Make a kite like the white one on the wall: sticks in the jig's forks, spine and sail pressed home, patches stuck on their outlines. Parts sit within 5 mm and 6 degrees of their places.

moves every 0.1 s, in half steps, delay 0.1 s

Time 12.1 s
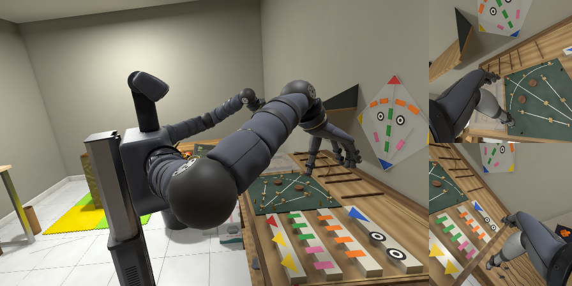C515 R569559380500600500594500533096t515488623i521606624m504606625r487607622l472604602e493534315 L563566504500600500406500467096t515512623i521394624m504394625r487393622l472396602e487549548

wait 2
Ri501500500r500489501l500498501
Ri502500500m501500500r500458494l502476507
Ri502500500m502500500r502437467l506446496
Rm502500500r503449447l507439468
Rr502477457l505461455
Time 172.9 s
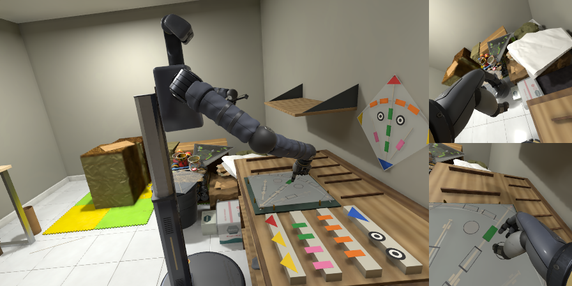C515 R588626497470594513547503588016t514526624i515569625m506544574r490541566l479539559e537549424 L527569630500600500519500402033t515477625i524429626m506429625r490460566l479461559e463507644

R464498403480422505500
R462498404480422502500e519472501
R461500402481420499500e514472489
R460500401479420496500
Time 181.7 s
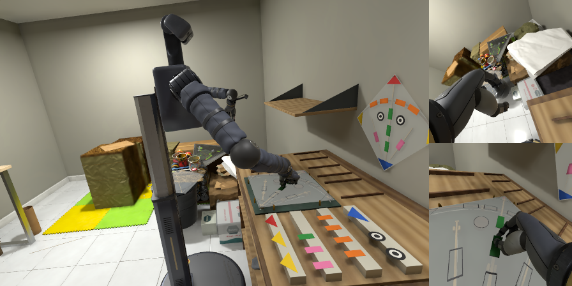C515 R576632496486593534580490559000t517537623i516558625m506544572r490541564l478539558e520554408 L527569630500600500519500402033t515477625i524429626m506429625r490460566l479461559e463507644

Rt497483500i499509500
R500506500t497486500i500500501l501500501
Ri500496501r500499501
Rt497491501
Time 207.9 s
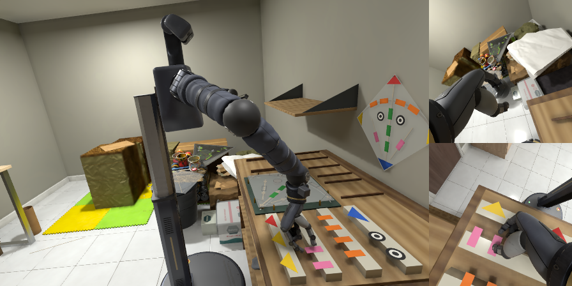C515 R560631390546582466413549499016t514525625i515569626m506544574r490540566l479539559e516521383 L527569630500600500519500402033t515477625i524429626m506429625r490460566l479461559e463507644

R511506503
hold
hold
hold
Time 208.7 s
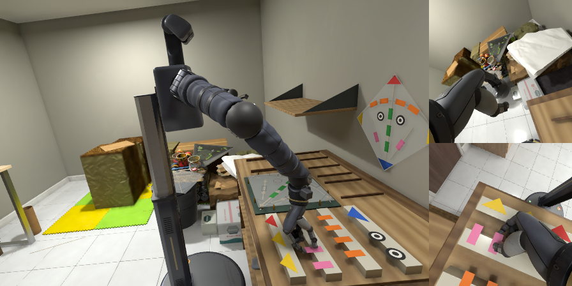C515 R562632390546582466413549499009t515530625i515564626m506544574r490540566l479539559e518523384 L527569630500600500519500402033t515477625i524429626m506429625r490460566l479461559e463507644

R499494498t501506500i501494500
R500494500t500506500i501494500
R500494500t500506500i501494500
R500494500t500506500i501494500
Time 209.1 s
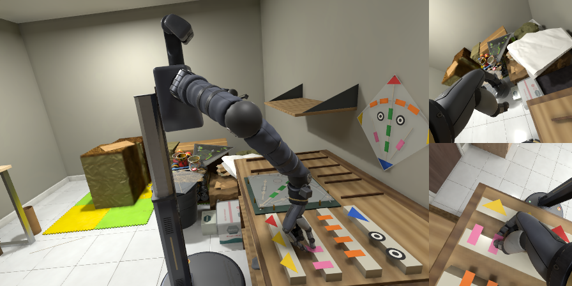C515 R562631390546582466413549499000t515537625i516557626m506544574r490540566l479539559e517523384 L527569630500600500519500402033t515477625i524429626m506429625r490460566l479461559e463507644

R500494500t500506499i501494499
Rt500506498i500494498
R500498500t501509497i501491497m500500497r500500497l500500498
Rt501510497i502490497
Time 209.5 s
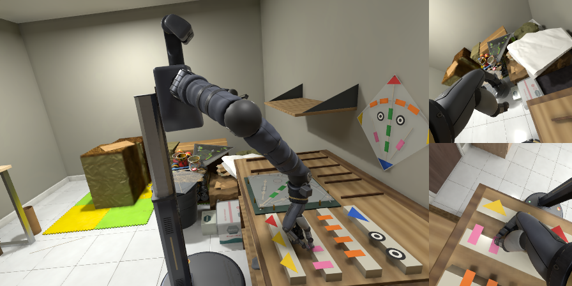C515 R562630390546582466413549499000t515541625i516553626m506544574r490540566l479539559e517522383 L527569630500600500519500402033t515477625i524429626m506429625r490460566l479461559e463507644

Rt501509497i502491497m500500497r500500497l501500497
R500498500m500500497r500500497
R503492501m500500497l501501498
R504482500m500500497r500500497l500500498
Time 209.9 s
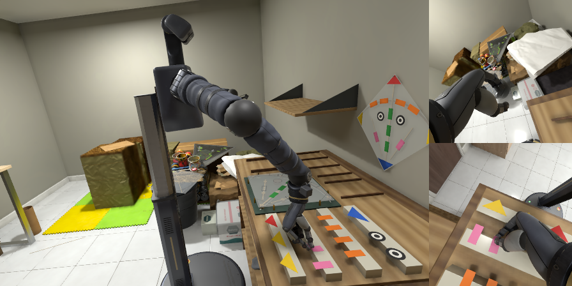C515 R562630390546582466413549499000t515542624i517553626m506544570r490540562l479539556e517522383 L527569630500600500519500402033t515477625i524429626m506429625r490460566l479461559e463507644

R507470500m500500497l500500498
R506464506500502500500m500500497r500501497l500500498
R504464530502516499500
R499468561501532497500m500500497r500501498l500501498
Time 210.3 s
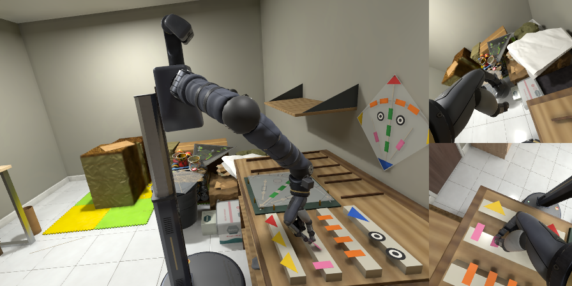C515 R563622393545582464413549504000t515542624i517553626m506544566r490541558l479540553e516519382 L527569630500600500519500402033t515477625i524429626m506429625r490460566l479461559e463507644

R495480591500546496500
R491494607501554495500m500501498r499501498e539520531
R492500612501558495500
R492502612501558495500m500501499r500501499l500501499
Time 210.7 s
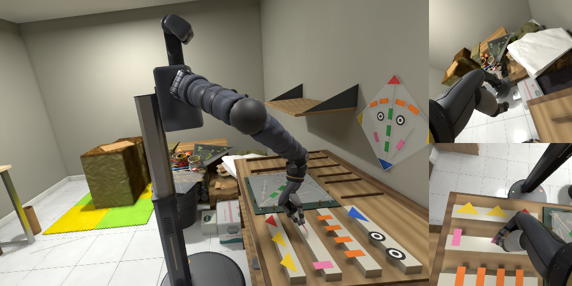C515 R561620413532581450422552535000t515542624i517553626m506545563r490542557l478541552e523522387 L527569630500600500519500402033t515477625i524429626m506429625r490460566l479461559e463507644

R489502611500558493500
R489502608500558493500r500502499
R489500608499558494500
R490500610499558494500
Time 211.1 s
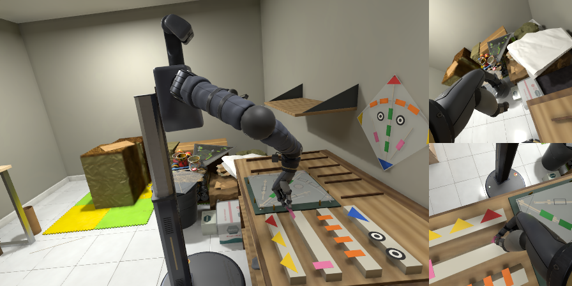C515 R558620436512579440446556563000t515542624i517553626m506545563r490543556l478542551e530530396 L527569630500600500519500402033t515477625i524429626m506429625r490460566l479461559e463507644

R492500609499558494500e532526551
R492502609497560495500
R492500609497560495500
R491500607497558495500
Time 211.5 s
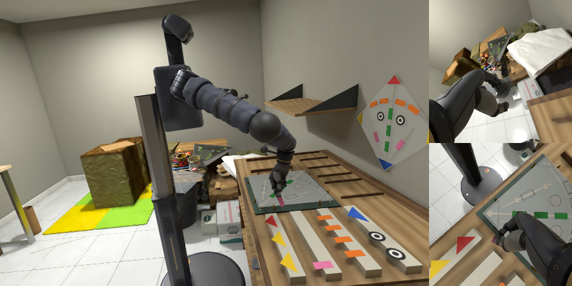C515 R556620460488578439479559578000t515542624i517553626m506545563r490543556l478542551e536536408 L527569630500600500519500402033t515477625i524429626m506429625r490460566l479461559e463507644

R490500606495558496500
R490502606495558496500
R491500607495558496500
R491502603495556496500e515522565
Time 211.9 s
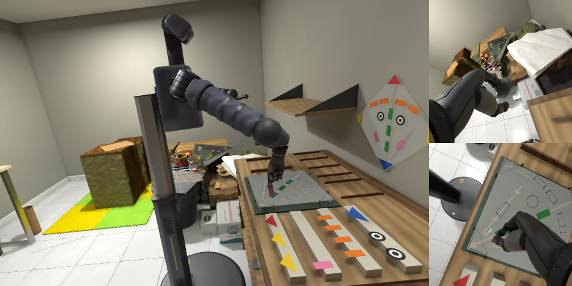C515 R554620480468577444511561578000t515542624i517553626m506545563r490543556l478542551e539541417 L527569630500600500519500402033t515477625i524429626m506429625r490460566l479461559e463507644

R491508591495550499500e512520560
R491518572496542498500
R495526542499526498500
R499530514
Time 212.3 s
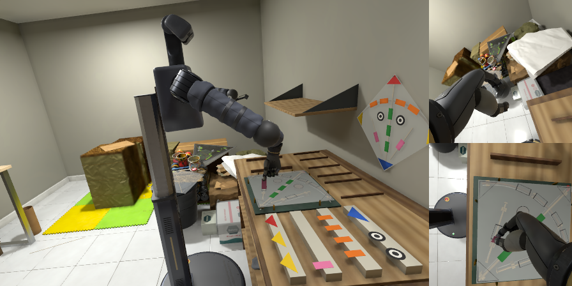C515 R551623498452575455537564568000t515542624i517553626m506545563r490543556l478542551e541546430 L527569631500600500519500402033t515477625i524429626m506429625r490460566l479461559e463507644

R503526505506502499500
R501520506510500497500
R503510505
R501504502503498498500
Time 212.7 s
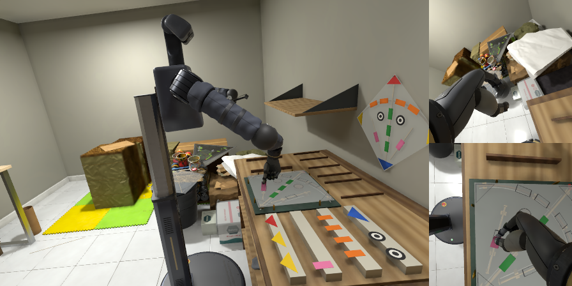C515 R552628500452578459539560570000t515542624i517553626m506545563r490543556l478542551e540549432 L527569630500600500519500402033t515477625i524429626m506429625r490460566l479461559e463507644

hold
hold
R500504500511496496500t501507497
R500510500524494493500t501505498i500494498m500500501r500499501l500500501
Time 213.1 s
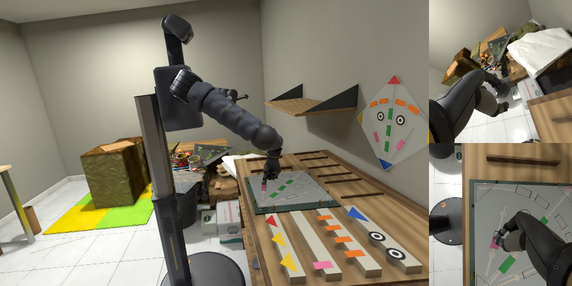C515 R552628501453579460538559571000t515542624i517553626m506545563r490543556l478542551e540549432 L527569630500600500519500402033t515477625i524429626m506429625r490460566l479461559e463507644

R500510496531496493500t501504499i500495499m500499503r500499502l501499502
R499506494534498491500t501504499i500497499m500499504r500499503l501499503
R498502492536500490500t501503499m500499504r500499503l501499503
R498502492538500489500i500498499m500500503r500499503
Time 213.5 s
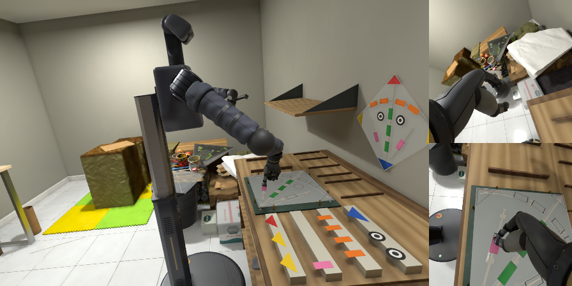C515 R552630501460589478539538584000t515541625i517552626m506544566r490542558l479541553e535551423 L527569630500600500519500402033t515477625i524429626m506429625r490460566l479461559e463507644

R497502490542500489500m500500503r500499503l500499502
R496502489547500489500t500502499m500500503r500499503l500499502
R496504489547500489500
R497508488542500489500m500500502l501500501
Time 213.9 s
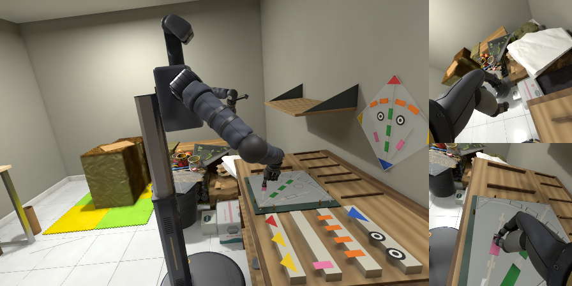C515 R551631500468594511541503591000t515540624i516553626m506544570r490541562l478539556e524552409 L527569630500600500519500402033t515477625i524429626m506429625r490460566l479461559e463507644

R499508491526500494500i500498500r500500501l501500501
R501506497510500497500t500502500
Rr500500501l500500501
R500506500m500500501
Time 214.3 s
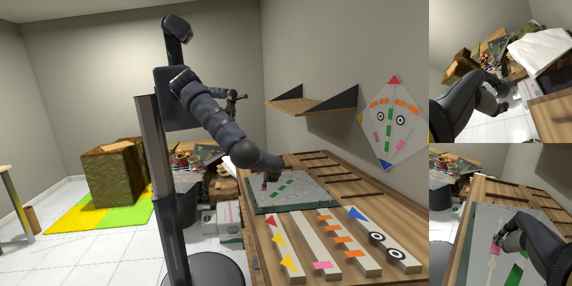C515 R552631499472593523541490591000t516540624i516553626m506544571r490541563l479539557e519554407 L527569630500600500519500402033t515477625i524429626m506429625r490460566l479461559e463507644

hold
hold
R498506501i500499499
R500506504t500501500i500499500
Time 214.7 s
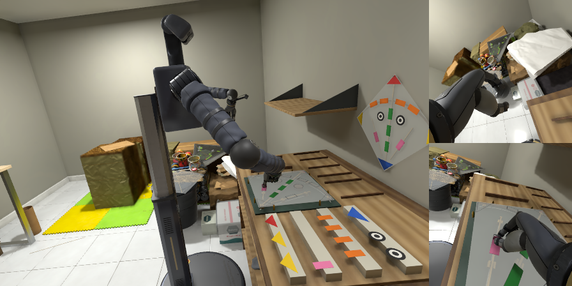C515 R552631499472593523541490590000t516540625i516553626m506544572r490541564l479539558e519554406 L527569630500600500519500402033t515477625i524429626m506429625r490460566l479461559e463507644

R502506508t500499500i500501500
R503506510t500497500i500502500
R504506511t499496500i499504500
R505504513t499495500i499505500
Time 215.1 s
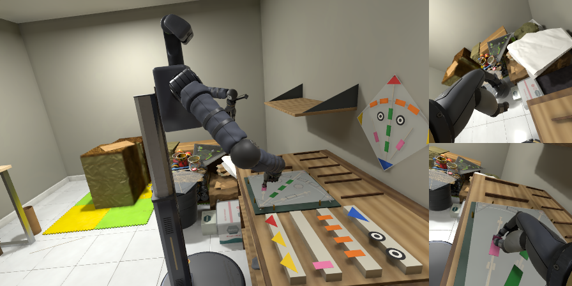C515 R552631500472593523541491591000t517539625i516554626m506544572r490541564l479539558e520554407 L527569630500600500519500402033t515477625i524429626m506429625r490460566l479461559e463507644

R506504515t498487500i498514500m500500501r500500501l500500501
R506504515t498483499i499519499r500500502
Rt497483499i499515499m500500502l500500501
Rt497487499i500504500l500500501
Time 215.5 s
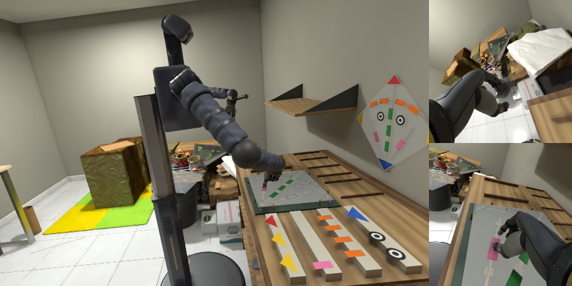C515 R553631502471593523541491591014t517527624i515568625m507544573r490541565l478539558e521555409 L527569630500600500519500402033t515477625i524429626m506429625r490460566l479461559e463507644

R499504498t496490500
Ri500497501
Ri500498500
Rt497497501
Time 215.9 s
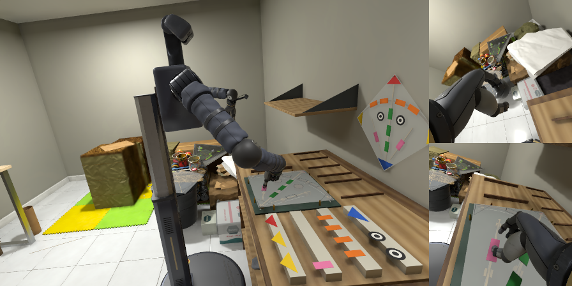C515 R554631503472593523541490591022t515520623i515569626m507544574r490541566l478539559e521555409 L527569630500600500519500402033t515477625i524429626m506429625r490460566l479461559e463507644

hold
Rt497499502
Rt497500502
Rt497501501
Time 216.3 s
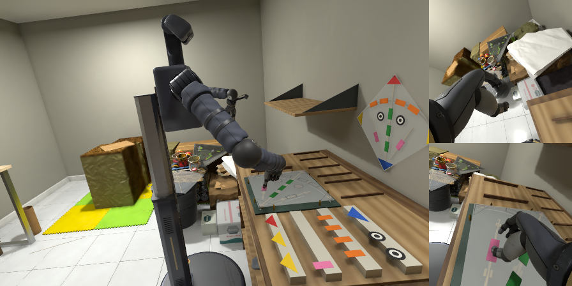C515 R554631503471593523542491590021t515520624i515568625m507544574r490541566l478539559e521555409 L527569630500600500519500402033t515477625i524429626m506429625r490460566l479461559e463507644

Rt497501501
Rt497502500
R496502498t496502500
R493496492t496502500
R492494482t497502500
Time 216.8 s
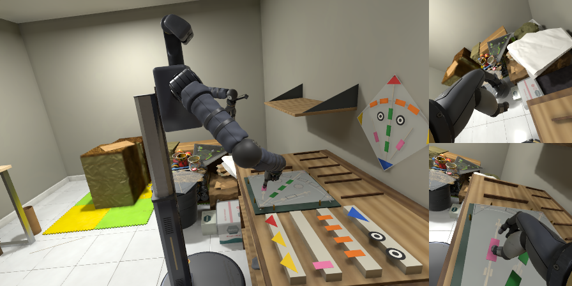C515 R553631502471593522541491591018t514523625i515568625m507544574r490541566l478539559e521554408 L527569630500600500519500402033t515477625i524429626m506429625r490460566l479461559e463507644

R490498476t500502500e493486481
R492506482t503502499
R496510493
hold
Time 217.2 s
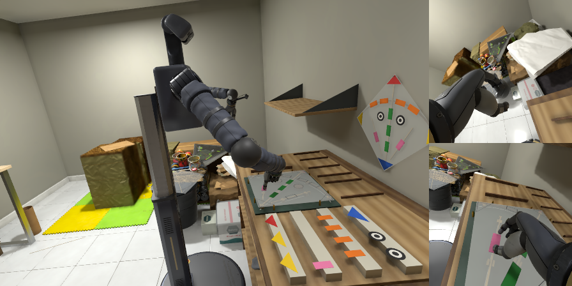C515 R552631498472593522541491591016t513525625i515568625m507544574r490541566l478539559e520552406 L527569630500600500519500402033t515477625i524429626m506429625r490460566l479461559e463507644

hold
R500496507
R503492517
R511492538
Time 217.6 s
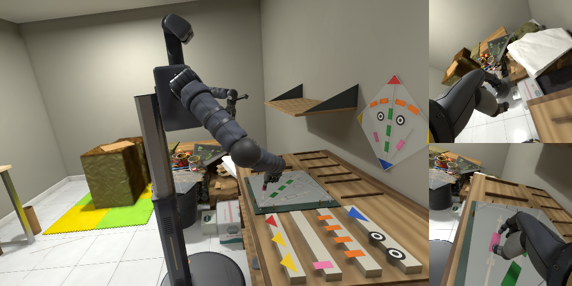C515 R552631498471593522541491591016t515525624i515568625m507544574r490541566l478539559e520553406 L527569630500600500519500402033t515477625i524429626m506429625r490460566l479461559e463507644

R514498547
R509508534
R503512512
hold
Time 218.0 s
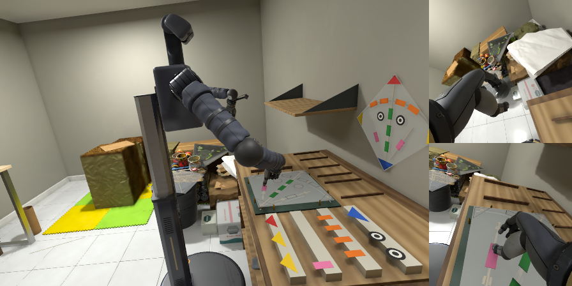C515 R554631506471593522541491591016t515525624i515568625m507544574r490541566l478539559e523555412 L527569631500600500519500402033t515477625i524429626m506429625r490460566l479461559e463507644

R499504498
hold
Rt499499501
R499498498500502500500
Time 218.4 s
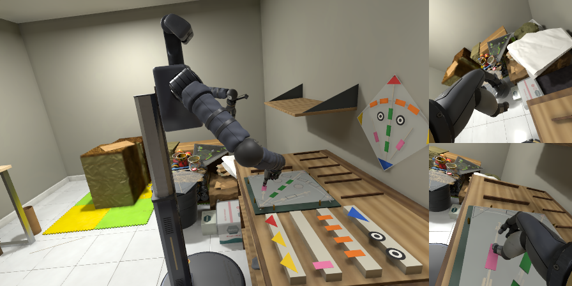C515 R554631506471593522541491591015t516526624i515568625m507544574r490541566l478539559e523555412 L527569630500600500519500402033t515477625i524429626m506429625r490460566l479461559e463507644

R499480491500506500500t498499501
R500466477499520503500
R501472451497544506500e452492442
R499486427493566509500t501500500e402518437
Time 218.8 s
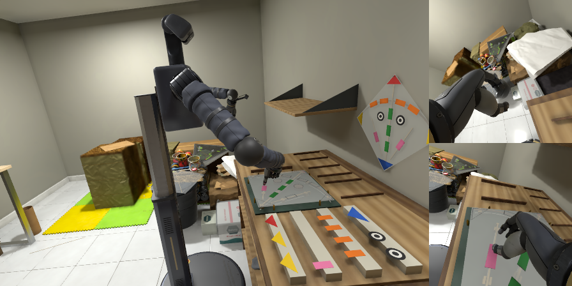C515 R554627504472593524547492588016t514525625i515568625m507544574r490541566l478539559e522553408 L527569631500600500519500402033t515477625i524429626m506429625r490460566l479461559e463507644

R498494413493578509500e379528444
R501496411493582509500e374526460
R502498408494586510500
R504500405495590512500
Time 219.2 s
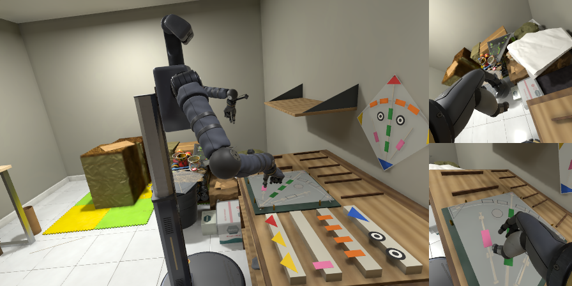C515 R555625488481593532585499552016t515525625i515568625m507544574r490541566l478539559e500557397 L527569630500600500519500402033t515477625i524429626m506429625r490460566l479461559e463507644

R505502402497590511500
R502502401498592513500
R499502401501592513500
R499502401503592512500
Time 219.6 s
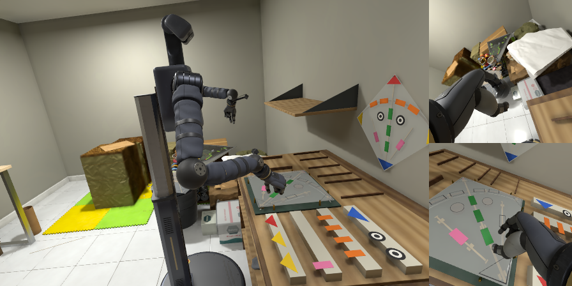C515 R556625468496592538599508490016t515525625i515568625m507544574r490541566l478539559e474562398 L527569630500600500519500402033t515477625i524429626m506429625r490460566l479461559e463507644

R500502402503592512500
R500502405505592513500e451530563
R501502407509590511500e469528562
R500502405510590508500e481530567
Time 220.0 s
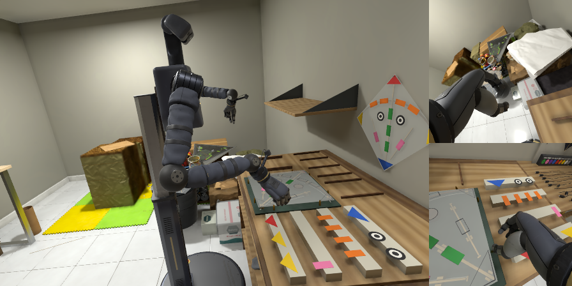C515 R557624444517591537565518426016t515525625i515568625m507544574r490541566l478539559e458570413 L527569630500600500519500402033t515477625i524429626m506429625r490460566l479461559e463507644

R498502406511592507500e495534570
R499502408512592505500e512532567
R501502411513590502500e526530564 L500500500
R501504411514590501500e537524548
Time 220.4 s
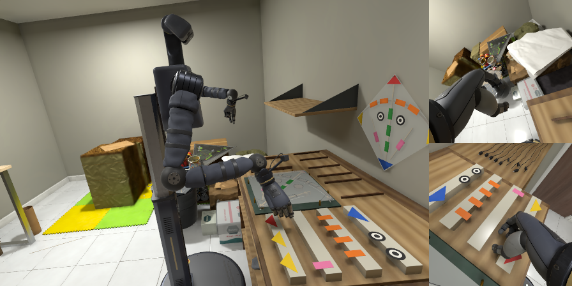C515 R558624423536589527505527404016t515525625i515568625m507544574r490541566l478539559e459576426 L527569630500600500519500402033t515477625i524429626m506429625r490460566l479461559e463507644

R501504411513590499500e548516523
R504502412511590496500e555514523
R504500412510590494500e567518542
R502500413511590491500e575516544
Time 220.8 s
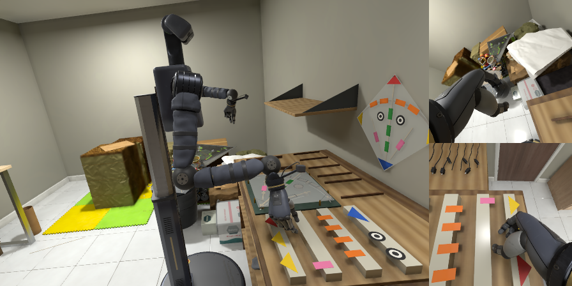C515 R559624406549587509453535419016t515525625i515568625m507544574r490541566l478539559e467579430 L527569630500600500519500402033t515477625i524429626m506429625r490460566l479461559e463507644

R505500414508590490500e582506528
R505500414508590490500e589498513
R506508420507582491500e585492503
R507520429507570491500e576488495
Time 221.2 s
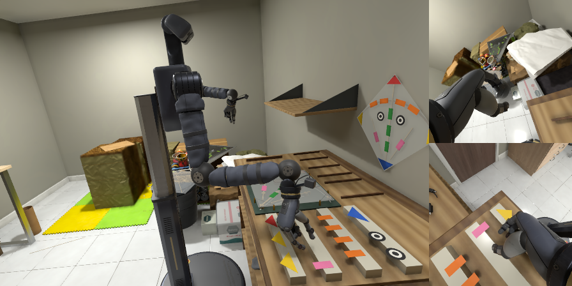C515 R559624386552583481417545467016t515525625i515568625m507544574r490541566l478539559e484580437 L527569631500600500519500402033t515477625i524429626m506429625r490460566l479461559e463507644

R505528453503546494500e550490494
R502534483501520497500e520496498
R503528498
R513516502
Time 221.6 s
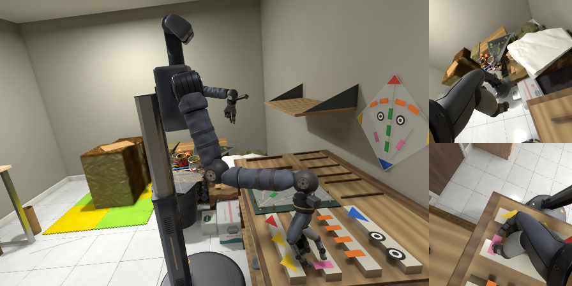C515 R560630375546582466413549500016t515525625i515568625m507544574r490541566l478539559e495579436 L527569630500600500519500402033t515477625i524429626m506429625r490460566l479461559e463507644

R513508502
hold
hold
hold
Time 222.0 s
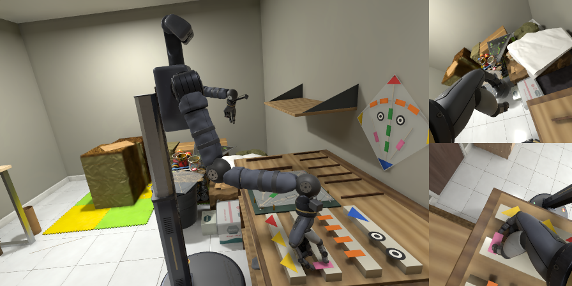C515 R562632375546582466413549500016t515525625i515568625m507544574r490541566l478539559e497578436 L527569630500600500519500402033t515477625i524429626m506429625r490460566l479461559e463507644

R497498499t500504499i500498500
R496498498t500507499i500495500
R497496499
R499496498i500495500
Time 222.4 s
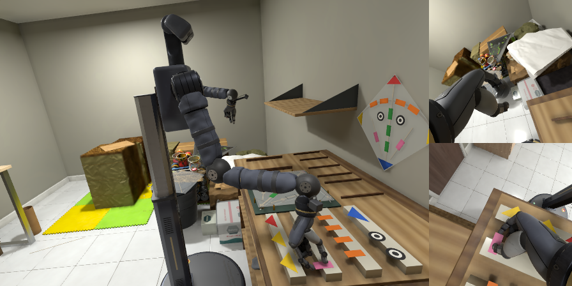C515 R562632375546582466413549499012t515528624i515567625m507544574r490541566l478539559e496578435 L527569630500600500519500402033t515477625i524429626m506429625r490460566l479461559e463507644

R500496500t499503500i500495500
R500494500i500495500
R500494500t500503500i501495500
R500494500t500503500i500495500
